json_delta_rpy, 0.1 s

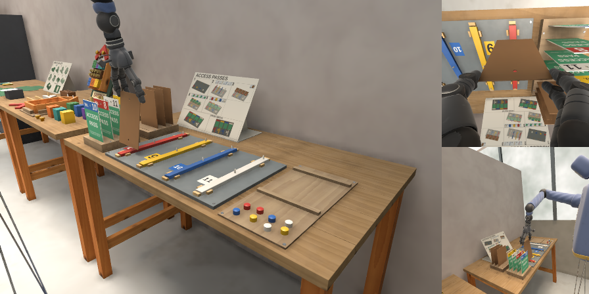R 641 7 231, 22 3 -98, 1 100 3, 130, tips 0 -80 177, 15 76 177, -15 68 178. Base. Camera 112 -1090 444, 63 70 -35, 74 -67 -1

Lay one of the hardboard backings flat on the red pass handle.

{"arm": {"position": {"x": 17.6, "y": 0.1, "z": -4.8}, "rotation": {"roll": -0.2, "pitch": 1.8, "yaw": -0.1}, "grip": 0.75}}
